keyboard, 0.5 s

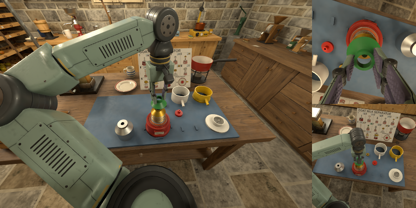R 12 290 334, 0 100 0, -94 0 -35, 33. Base. Head -5 45. Camera 529, 0 71 71, 100 0 0

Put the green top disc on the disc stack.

> f40 x33
